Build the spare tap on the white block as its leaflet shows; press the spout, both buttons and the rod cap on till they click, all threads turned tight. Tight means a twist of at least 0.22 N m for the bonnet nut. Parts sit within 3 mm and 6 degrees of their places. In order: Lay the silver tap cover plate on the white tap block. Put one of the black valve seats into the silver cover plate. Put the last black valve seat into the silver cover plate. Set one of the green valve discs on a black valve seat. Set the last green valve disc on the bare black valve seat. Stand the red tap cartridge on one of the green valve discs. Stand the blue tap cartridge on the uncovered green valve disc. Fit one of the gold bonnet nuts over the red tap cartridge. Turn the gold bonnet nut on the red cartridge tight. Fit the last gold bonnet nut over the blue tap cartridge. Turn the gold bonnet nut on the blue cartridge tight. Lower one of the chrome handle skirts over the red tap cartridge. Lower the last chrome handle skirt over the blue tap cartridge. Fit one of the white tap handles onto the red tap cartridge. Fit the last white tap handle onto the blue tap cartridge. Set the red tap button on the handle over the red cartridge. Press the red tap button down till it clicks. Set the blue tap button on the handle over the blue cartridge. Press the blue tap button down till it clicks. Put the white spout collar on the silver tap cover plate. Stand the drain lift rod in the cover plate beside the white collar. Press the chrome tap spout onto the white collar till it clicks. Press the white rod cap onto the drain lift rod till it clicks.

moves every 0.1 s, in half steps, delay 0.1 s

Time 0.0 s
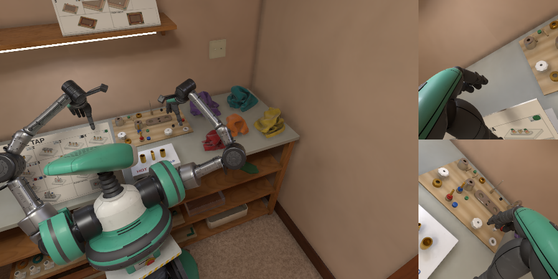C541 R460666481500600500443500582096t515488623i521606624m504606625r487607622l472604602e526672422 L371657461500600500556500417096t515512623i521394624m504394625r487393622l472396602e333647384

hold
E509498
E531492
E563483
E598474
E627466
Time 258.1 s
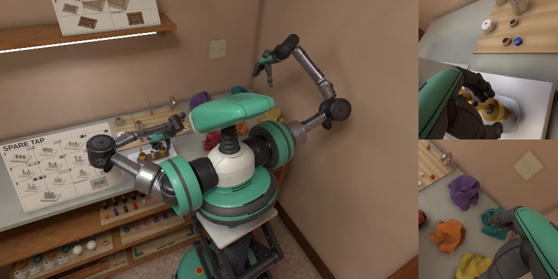C541 R563633511500600500448500586096t515488623i521606624m504606625r487607622l472604602e631642459 L442710474500600500593500464036t515479625i524428625m506428625r490460566l478460559e405649405

Lt500496500i500504500m500505500
Lt500496500i500505500m500502500
Lt501492498i499503499m500503499r500500499
Lt502481495i498508498m499508497r500500497l500500498
Lt503471490i498513496m499514495
Li498514496m499514495r500500497l501500497
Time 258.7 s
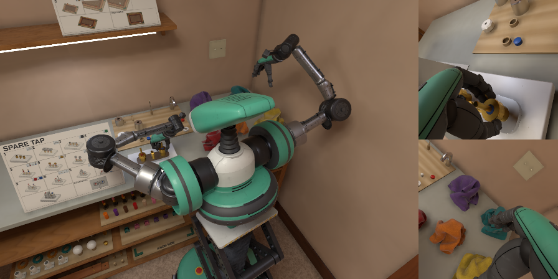C541 R563633511500600500448500586096t515488623i521606624m504606625r487607622l472604602e631642459 L442710474500600500593500464029t515475624i524431625m506431625r490460564l478460558e405649405

L500500500500506500500t503471490i498516496m500515495r500500497
L500500500500524500500r500500497l501499498
L498500499501548498500r500500497l500499498
L498500499501574498500r500500497l500500498e475504425
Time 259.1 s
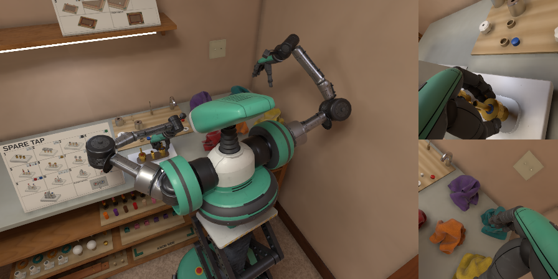C541 R563633511500600500448500586096t515488623i521606624m504606625r487607622l472604602e631642459 L442710474500600500589500455028t515474624i524431625m506432625r490460561l479460555e403650400

L500500500500592500500l500500498
L500500500500606500500r500499497l500499498
L500502500501610498500
L500502500501608498500
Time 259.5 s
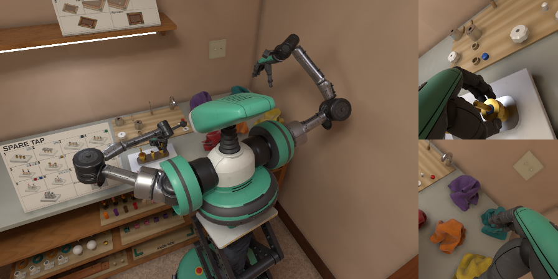C541 R563633511500600500448500586096t515488623i521606624m504606625r487607622l472604602e631642459 L441710474500600500543500410027t516474624i524432625m506432625r490459558l479459553e399654381

L500502500501604498500t501471490r499499499l500499498e498512445
L500502500500600500500
L500500500501596498500
L500502500501594498500i498514496r500498499
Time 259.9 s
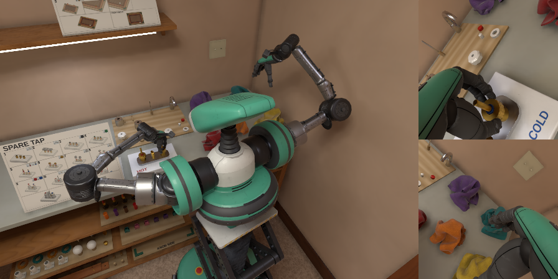C541 R563633511500600500448500586096t515488623i521606624m504606625r487607622l472604602e631641460 L441710474500600500481500402027t516474624i524432625m506432625r490459557l478458551e398655374

L499502502500596500500e497524532
L499500502500600500500
L499500502498608499500
L499500502498614499500
